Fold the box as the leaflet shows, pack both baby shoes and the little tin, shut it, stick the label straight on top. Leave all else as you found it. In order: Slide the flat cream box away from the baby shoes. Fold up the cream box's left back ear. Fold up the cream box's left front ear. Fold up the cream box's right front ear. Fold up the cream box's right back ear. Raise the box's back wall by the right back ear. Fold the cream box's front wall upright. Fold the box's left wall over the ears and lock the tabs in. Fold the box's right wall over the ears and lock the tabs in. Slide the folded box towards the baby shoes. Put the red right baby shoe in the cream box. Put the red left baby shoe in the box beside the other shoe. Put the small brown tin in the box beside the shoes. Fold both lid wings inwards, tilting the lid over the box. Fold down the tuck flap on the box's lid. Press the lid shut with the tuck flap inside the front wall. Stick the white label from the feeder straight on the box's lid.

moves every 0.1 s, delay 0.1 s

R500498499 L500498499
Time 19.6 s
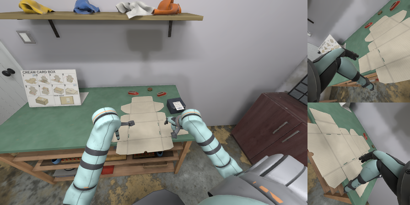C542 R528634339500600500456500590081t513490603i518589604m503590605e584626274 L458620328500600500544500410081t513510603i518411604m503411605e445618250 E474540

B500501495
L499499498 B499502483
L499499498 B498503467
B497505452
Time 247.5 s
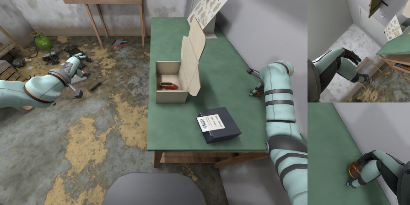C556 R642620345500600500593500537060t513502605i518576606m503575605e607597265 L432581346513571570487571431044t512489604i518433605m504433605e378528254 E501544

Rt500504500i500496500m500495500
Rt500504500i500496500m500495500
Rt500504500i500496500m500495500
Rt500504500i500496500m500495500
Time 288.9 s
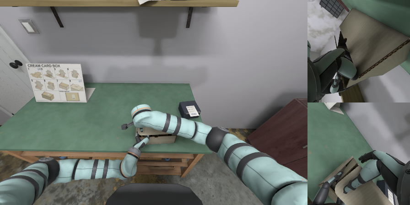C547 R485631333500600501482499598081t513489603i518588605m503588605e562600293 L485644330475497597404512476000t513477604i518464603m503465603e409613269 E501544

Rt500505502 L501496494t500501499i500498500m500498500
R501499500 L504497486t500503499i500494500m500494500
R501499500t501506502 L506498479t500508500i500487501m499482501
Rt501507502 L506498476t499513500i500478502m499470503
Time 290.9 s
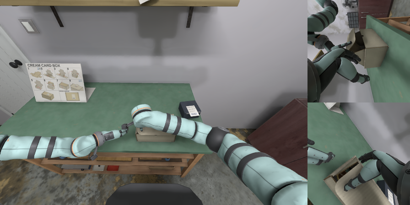C547 R485631334500600501482499598081t513493604i518588605m503588605e562600293 L458639327511566574404526491049t512491605i518431606m504430605e379570269 E501544

Rt498500500 L496497520483495496500
Rt498500500 L496497520483495497500
Rt498500500 L497498520484495496500
L499499521484495495500
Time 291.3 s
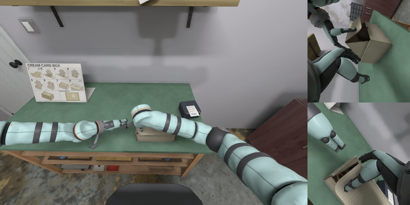C547 R485631333500600501482499598081t513492604i518588605m503588605e562600293 L456639336510583556407528476049t512491605i518431606m504430605e381564274 E501544

Rt498500500 L503500521484495494500
L506501521485495493500
L511503521486495492500
L515504521486495491500
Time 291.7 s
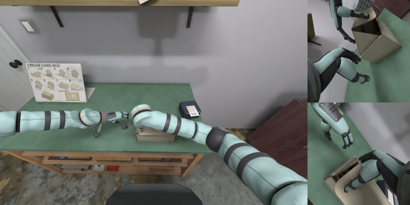C547 R485631333500600501482499598081t512491604i518588605m503588605e562600293 L458641346517593533413530460049t512491605i518431606m504430605e388566282 E501544

R501501498502500500500t499501500 L517506521487495489500
R502503497503501500500 L519507521488495488500
R502505496503502501500 L519507520488495489500e522527511
R502505496504501501500 L520508519488495489500
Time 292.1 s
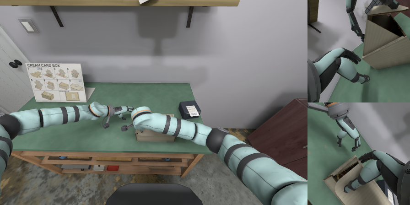C547 R486632333500600504483496599081t512490603i518588605m503588605e562601292 L466644354530594517421535449049t512491605i518431606m504430605e394573286 E501544

L521512515490495491500
Rt500502500 L522516509492496493500
L519515502496498496500
L514513497499499499500
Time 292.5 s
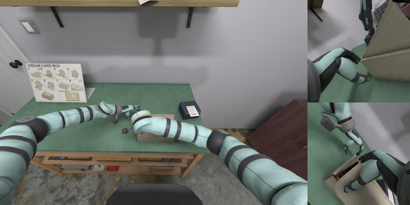C547 R486634332499600506484493599081t513490603i518588604m503588605e563602291 L475651360542591505429536439049t512491605i518430606m504430605e405583291 E501544

L509508496
Ri500499500
Rt499503500
hold
Rt500504501
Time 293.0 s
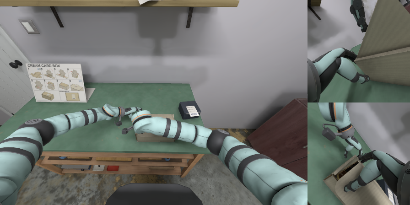C547 R486634332499600506484493598081t513491603i518588604m503588605e563602291 L477654359542591505430536439049t512491605i518431606m504430605e408587291 E501544

Rt500504501i500498501
hold
Ri500497501 L501498499
Ri500496501
Ri500495501
Ri500495501
Ri500494501
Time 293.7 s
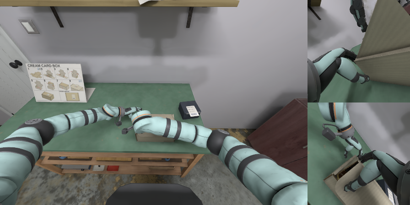C547 R486634332499600507484493598081t513492603i518587604m503588605e563602291 L477654359542591505430536439049t512491605i518431606m504430605e408587291 E501544

Ri500493502 L501498499
Ri500492502
Ri500490502
Ri500490502
Ri500489502
Ri500488502
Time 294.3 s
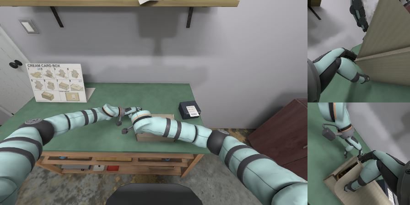C547 R486634332499600507484493598081t513492603i518585605m503588605e563602291 L477654359542591505430536439049t512491605i518431606m504430605e408587291 E501544

Ri500488502 L501498499
Ri500489502
Ri499490502
hold
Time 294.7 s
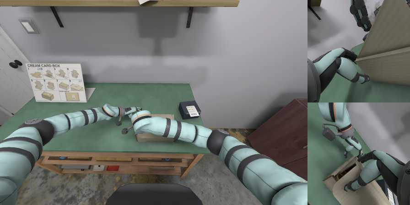C547 R486634332499600507484493598079t513493603i518580606m503588605e563602291 L477654359542591505430536439049t512491605i518431606m504430605e408587291 E501544

Rt499503500i499493501
hold
Ri500494500
Ri500495500
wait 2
Ri500495501
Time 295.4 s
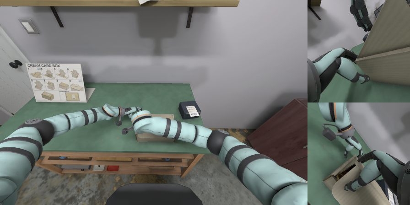C547 R486634332499600507484493598078t513494603i517579606m503588605e563602291 L478654359542591505430536439049t512491605i518431606m504430605e408587291 E501544

hold
hold
Rt500502500i500494501
Ri500493501
Ri500494501
hold
hold
Ri500495501
hold
hold
Ri499496500
hold
Ri500497500
Ri500496501
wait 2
Ri500497500
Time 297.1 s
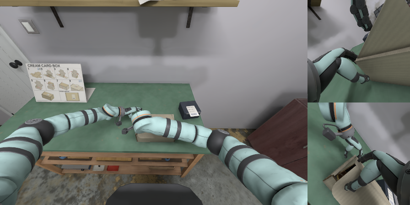C547 R486634332499600507484493598078t513494603i517580607m503588605e563602291 L477654359542591505430536439049t512491605i518431606m504430605e408587291 E501544

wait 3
Ri500496501
Ri500495501
hold
Ri500496500
hold
Ri500496501
Ri500497501
hold
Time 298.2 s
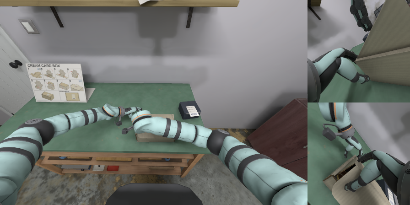C547 R486634332499600507484493598078t513494603i518579606m503588605e563602291 L478654359542591505430536439049t512491605i518431606m504430605e408587291 E501544

hold
hold
hold
Ri499497500
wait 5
Ri500496501
hold
hold
Ri500495501
Ri500496500
Rt499502500
hold
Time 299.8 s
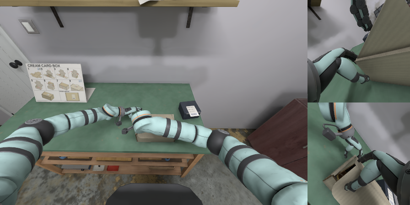C547 R486634332499600507484493598077t513494603i517579607m503588605e563602291 L477654359542591505430536439049t512491605i518431606m504430605e408587291 E501544

Ri500494501
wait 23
Ri501495501
hold
Rt500502500
Ri500496500
R501500499
hold
Ri499495501
Rt499502500i499494501
hold
Ri500495501
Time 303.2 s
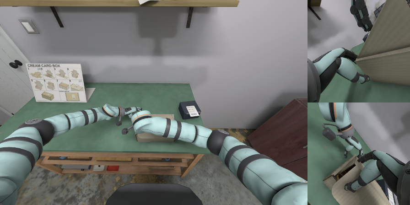C547 R486634332499600507484493598077t513494603i517579607m503588605e563602291 L478654359542591505430536439049t512491605i518431606m504430605e408587291 E501544

hold
hold
Ri500496500
hold
Ri500497500
Ri500495501
Ri500494501
hold
Ri500495501
hold
hold
Ri500496500
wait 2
Ri499495501
Ri499494501
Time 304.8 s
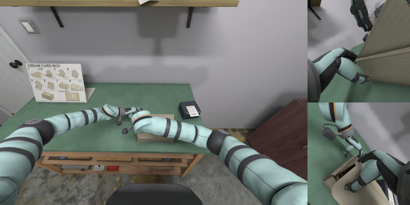C547 R486634332499600507484493598077t513494603i517579606m503588605e563602291 L478654359542591505430536439049t512491605i518431606m504430605e408587291 E501544

hold
Ri500495501
Rt500502500
hold
Ri500496500
Ri500497500
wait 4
Rt501501501i500496501
Rt501501500
hold
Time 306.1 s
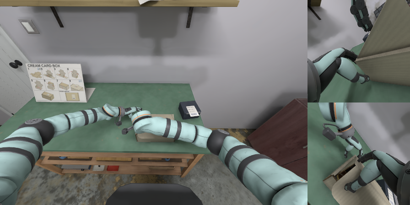C547 R486634332499600507484493598078t514493603i517579606m503588605e563602291 L477654359542591505430536439049t512491605i518431606m504430605e408587291 E501544

hold
hold
R501499499
Ri500497500
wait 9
Ri500496501
hold
hold
hold
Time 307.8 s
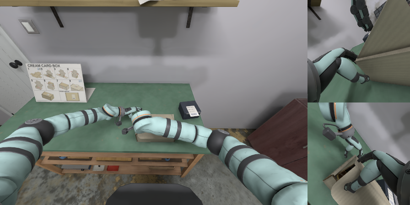C547 R486634332499600507484493598078t514493602i518579607m503588605e563602291 L477654359542591505430536439049t512491605i518431606m504430605e408587291 E501544

hold
hold
Ri499497500
hold
hold
Ri500496501
hold
hold
Ri500498500
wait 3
Ri500497501
hold
Ri500498501
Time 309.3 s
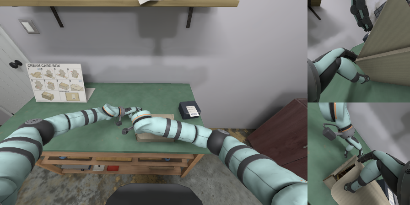C547 R486634332499600507484493598078t514493602i517579607m503588605e563602291 L477654359542591505430536439049t512491605i518431606m504430605e408587291 E501544

Ri500499500
hold
Ri500500499
Ri500501500
Ri500501500
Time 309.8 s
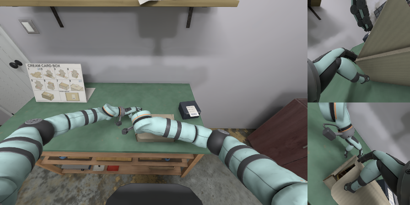C547 R486634332499600507484493598078t514493602i517580606m503588605e563602291 L477654359542591505430536439049t512491605i518431606m504430605e408587291 E501544

Ri500499500
Ri500499500
Ri500500499
hold
Ri500499500
Ri500503500
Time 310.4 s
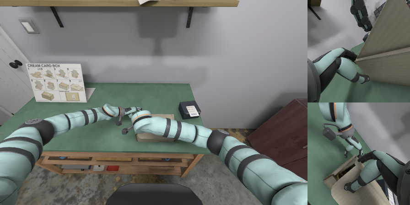C547 R486634332499600506484494598078t514493602i518581606m503588605e563602291 L477654359542591505430536439049t512491605i518431606m504430605e408587291 E501544

Ri500506500
Ri500506499
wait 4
L503498496500502500500
R501499500501501500500 L504498494500504500500
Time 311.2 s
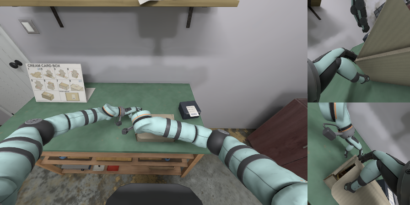C547 R486634332499600506484494598081t514494602i518587605m503588605e563602291 L477654359542591505430536439049t512491605i518431606m504430605e408587291 E501544

R501500501 L504498493500504500500
R501502503501502500500 L505498494500504500500
R501502504502502500500 L504498495
R501502505502502501500 Li502501500
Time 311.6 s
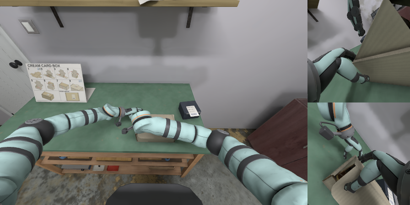C547 R486635333499600507486493599081t514493602i518587605m503588605e562602291 L479654357542591503426536443049t512491605i516429605m504430605e408587291 E501544

R501502505502503501500t499503501 Li502502500
R501502505502503500500
R501502505502503500500
R501502504 Li502503500
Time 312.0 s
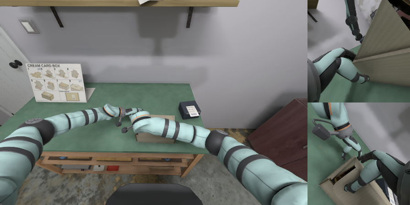C547 R486636335499600509489491599081t513492602i518587605m503588605e561603291 L479654357542591502426536443050t512491605i517428605m504430605e408587291 E501544

R501501502501501500500
Li502504500
hold
Li503505499
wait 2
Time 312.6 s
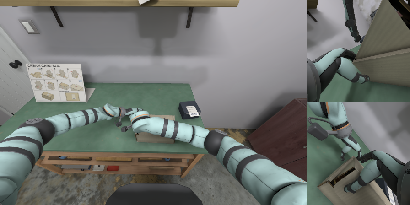C547 R486636337499600510491490599081t513491602i518587605m503588605e561603291 L479654357542591502426536443049t512491605i518429605m504430605e408587292 E501544

Li502505500
hold
hold
Li502506500
hold
hold
Rt501505501
hold
hold
Li502506501
hold
Li502507500
hold
hold
hold
Li501506500
hold
hold
hold
hold
Li502506499
hold
hold
hold
hold
hold
hold
Li501505500
hold
hold
hold
hold
hold
hold
hold
Li502505500
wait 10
Li502506500
hold
hold
hold
hold
hold
hold
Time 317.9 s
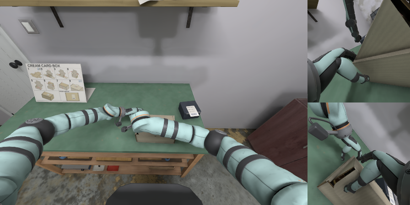C547 R486636337499600510491490599081t513491602i518587605m503588605e561603291 L479654357542591502426536443049t512491605i518431605m504430605e408587292 E501544

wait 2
Li501505499
hold
R501499501
R501496501
R502494501 Li502505500
R502493501
R501494502t500504500
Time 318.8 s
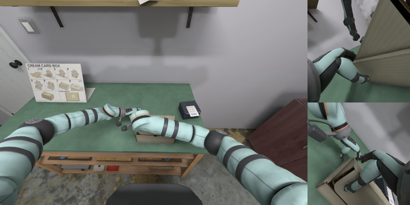C547 R486635337499599510491490599081t513492603i518587605m503588605e561602291 L479654357542591502426536443048t512491605i518432605m504430605e408587291 E501544

R501496503 Li501503500
R502498503
R502499504 Li501502500
hold
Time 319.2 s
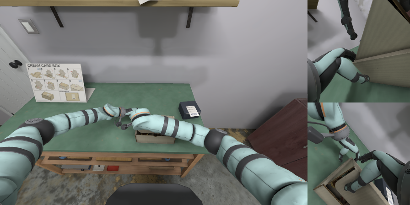C547 R486634338499599510491490599081t514493602i518587605m503588605e561602291 L479654357542591502426536443048t512491605i518432605m504430605e408587291 E501544

R501499501
Li500502501
Rt499502501
Li500501500
